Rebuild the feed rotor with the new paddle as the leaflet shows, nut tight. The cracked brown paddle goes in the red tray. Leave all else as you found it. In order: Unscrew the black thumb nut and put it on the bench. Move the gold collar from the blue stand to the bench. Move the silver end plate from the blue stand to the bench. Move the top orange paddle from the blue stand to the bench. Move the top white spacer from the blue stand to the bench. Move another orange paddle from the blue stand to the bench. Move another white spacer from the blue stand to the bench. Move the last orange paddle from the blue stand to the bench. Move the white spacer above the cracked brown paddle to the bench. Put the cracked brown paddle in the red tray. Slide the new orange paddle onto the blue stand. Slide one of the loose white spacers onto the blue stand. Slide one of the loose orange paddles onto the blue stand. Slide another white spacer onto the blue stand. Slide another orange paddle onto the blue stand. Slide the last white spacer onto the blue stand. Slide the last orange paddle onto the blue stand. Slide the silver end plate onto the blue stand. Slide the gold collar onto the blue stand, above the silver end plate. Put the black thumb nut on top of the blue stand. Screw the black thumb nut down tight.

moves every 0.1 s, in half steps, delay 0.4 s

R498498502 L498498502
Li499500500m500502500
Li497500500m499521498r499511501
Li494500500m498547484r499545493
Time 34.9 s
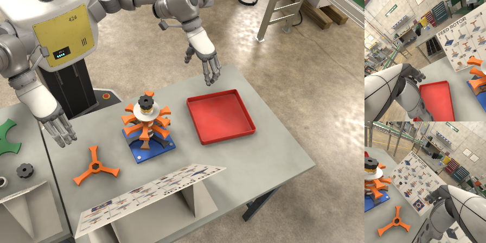C556 R422677365500600500569500428104t509490633i525612635m507613635r489613631e332665355 L523682429500600500430500572104t509510633i525388635m506387635r489387631e526670525

Li493500500m500557458r500562468
Lm502539455r501551444
Lm502515470r502522452
Lm501503488
Lm500501493r500499492
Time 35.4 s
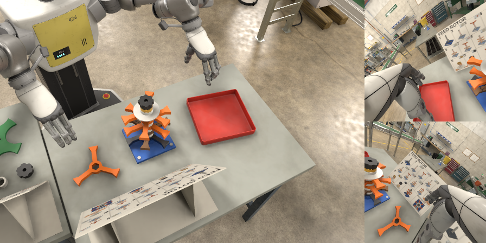C556 R422677365500600500569500428104t509490633i525612635m507613635r489613631e332665355 L523682429500600500430500572087t509510633i520388635m505427625r487421628e526670525

Lm500500495
Ri499500500m500498500
Ri497500500m499479498r500489501
Ri494500500m498453484r499455493
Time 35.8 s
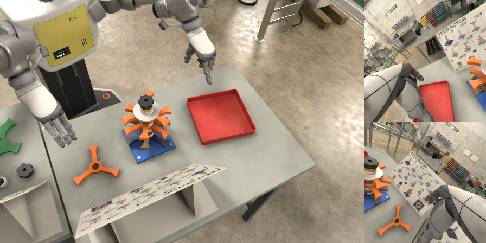C556 R422677365500600500569500428104t509490633i525612635m507613635r489613631e332665355 L523682429500600500430500572073t509510633i517389635m507453583r489457572e526670525

Ri493500499m500443458r499438468
Rm501461455r500450443
Rm502485469r500478452
Rr501496479
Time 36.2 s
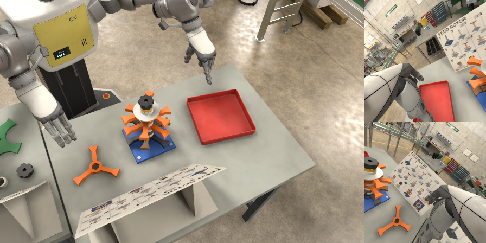C556 R422677365500600500569500428099t509490633i523612635m506597634r489604632e332665355 L523682429500600500431500572073t509510633i517389635m507453580r489456571e526670525

Rm500499494r501500493
Rm500500496
Rm500500497
hold
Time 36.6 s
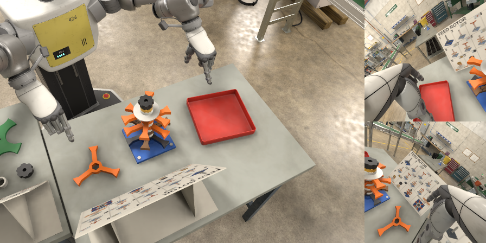C556 R422677365500600500569500428074t509490633i517612634m506547586r488543575e332665355 L523682429500600500431500572073t509510633i517389635m507453580r489456571e526670525

hold
B499501497
B497507485
B493517468
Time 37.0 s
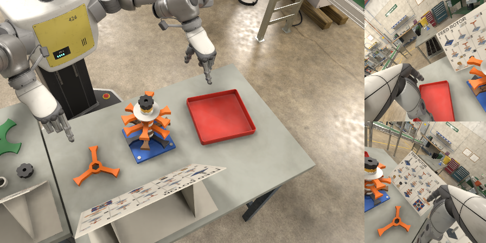C556 R422677365500600500569500428074t509490633i517612634m507547581r489543572e332665355 L523682429500600500431500572073t509510633i517389635m507453580r489456571e526670525

B489525453
B487530443
B487531439
B487529443
B489524453
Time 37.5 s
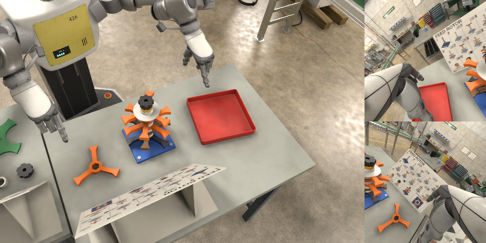C556 R412677367500600500563500422074t509490633i517612634m507547581r489543572e322665366 L518682422500600500437500578073t509510633i517389635m507453580r489456571e530670519

B493516469
B497506487
hold
hold
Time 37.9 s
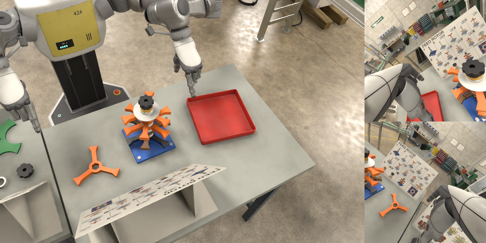C556 R395677376500600500549500413074t509490633i517612634m507547581r489543572e305665389 L508682412500600500451500587073t509510633i517389635m507453580r489456571e535670504

hold
hold
hold
hold
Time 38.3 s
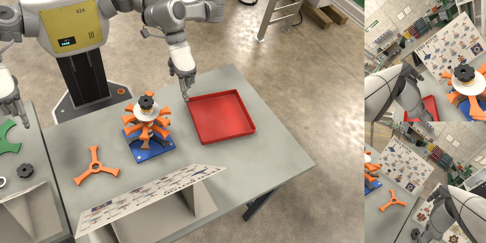C556 R392677376500600500547500412074t509490633i517612634m507547581r489543572e303665392 L507682410500600500453500588073t509510633i517389635m507453580r489456571e536670502

hold
hold
hold
hold
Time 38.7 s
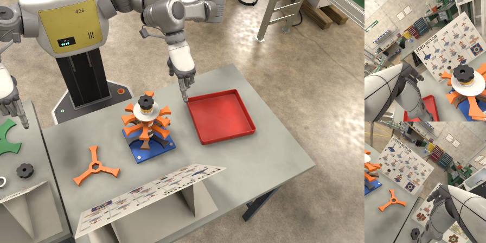C556 R392677377500600500547500412074t509490633i517612634m507547581r489543572e303665392 L506682410500600500453500588073t509510633i517389635m507453580r489456571e536670502

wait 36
R512508500505498491500t501505501i500492502 L492496497500508500500t501495501i500503501
R526520498510496482500t501508501i499488502 L481492493500518500500t501492501i499506501
R535532493515494476500t502510500i500487501 L472490488500528500500t502490500i500509500
R543538492518494469500t502510500i500489500 L467488484500534500500t502490500i500510500
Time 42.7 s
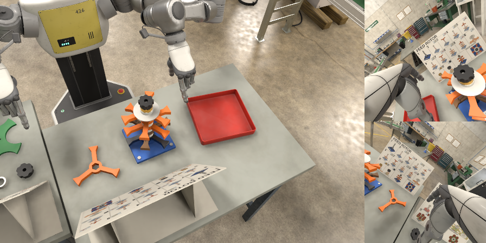C556 R392677377500600500547500412074t509490633i517612634m507547581r489543572e303665392 L506682410500600500453500588073t509510633i517389635m507453580r489456571e536670502

R546542493517494467500t502510500i500490500 L467488483498536500500t502490500i500509500
R544542494517492467500t502510500i500490500 L467488484498536500500t502490500i500509500
R538534495514494474500t502510500i500496500 L465488485500534500500t500496500i500502500
R528524496511496480500t501504500i500496500 L465488485500534502500t501482499i501517499m500500498r500500498
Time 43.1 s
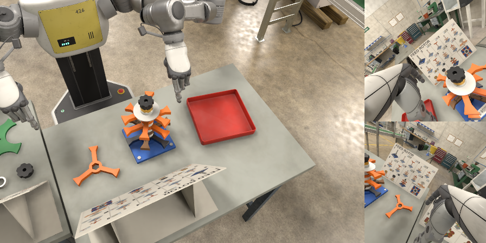C556 R401683376516598511551501414054t511502634i516597636m507547580r489543572e302673391 L501680407500600501471499596056t511498634i516400636m507453580r489456571e535670500

R514510500t501503500 L467488484498536502500t500499500i500501500m499500500r500501500
R505502503501500496500t500502500i500497500 L467488484498536500500t500501500i500501500m500500501r500500501
R501498504500500498500t501516499i501485498m500500497r500501498 L467488484498534500500t499505500m500500501
R498498502t500501500i500499500m500500499r501500500 L467490484500534500500
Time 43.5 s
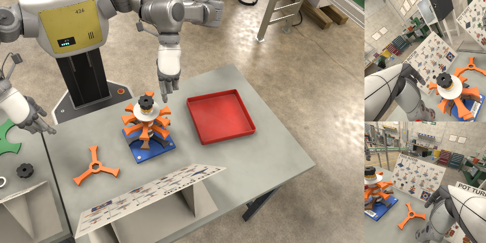C556 R409691374533592523555501416039t512513634i516588636m507547580r489543572e301685391 L494678403500600501497499600039t512487634i517411636m507453580r489456570e533670495

Rt500498500i500504500m500500501 L467496484500536500500
Rr500500501 L467504484500534502500
L474520488500526502500
L483534492498518500500
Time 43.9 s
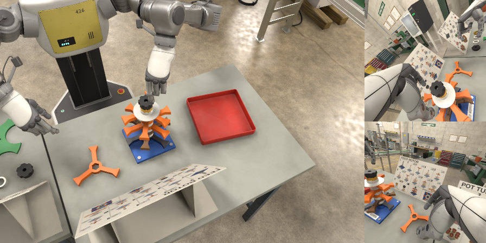C556 R410691375535591523555500416025t514522634i517578635m507547579r489544570e301686391 L487676399500600500523500597039t512487634i517412636m507453580r489456571e530671489

L492540499
L498534502500502500500
L501518504
L501506504
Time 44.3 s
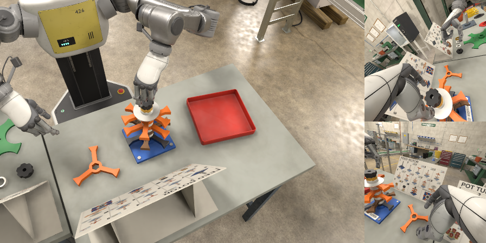C556 R410691374535591523555500416034t513516634i517585635m507547580r489544571e301686391 L481681396500600500544500590039t512487634i517412636m507453580r489456571e528674485

hold
hold
hold
hold
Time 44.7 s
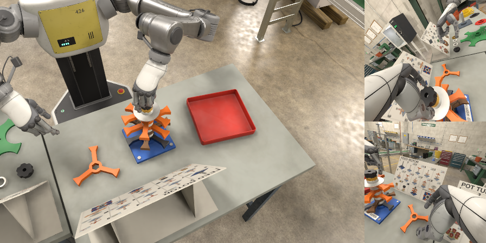C556 R410691374535591523555500416034t513516634i517585635m507547580r489544571e301686391 L481685396500600500544500590039t512487634i517412636m507453580r489456571e529677486

R501498504
R501496506 L501496504
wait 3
L498498502500484500500t501496500i500503499
L498498502500468500500t501494500i500504499
L498498502498476500500i500505500
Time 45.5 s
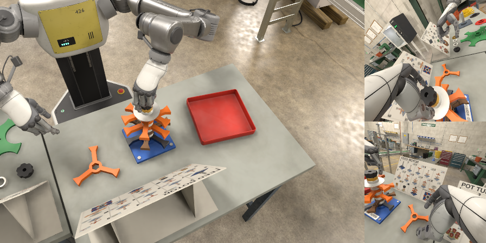C556 R410691375535591523555500416034t513516634i517585635m507547580r489544571e301686391 L481685396500600500544500590039t512487634i517412636m507453580r489456571e529677486

Li499504500
Lt500503500i500505500
L500500502500500500500i500505500
Li500504500
